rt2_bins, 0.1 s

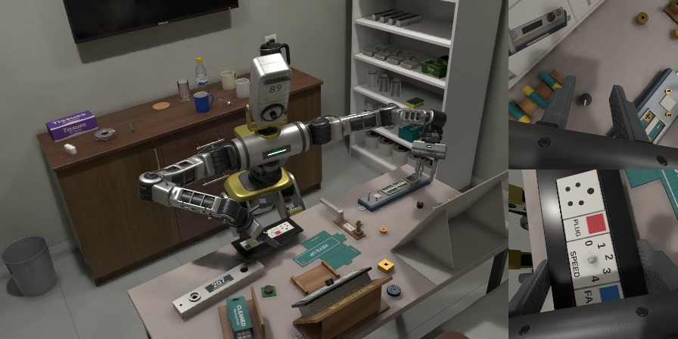R 373 -174 37, -7 59 -80, 99 14 2, 91. L 455 407 132, 38 -45 -81, -77 -64 0, 39. Base. Camera 1563 -636 1084, -80 30 -52, 39 91 -9

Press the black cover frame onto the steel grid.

0 128 128 127 128 128 128 67 128 128 128 128 128 128 165 128 128 128
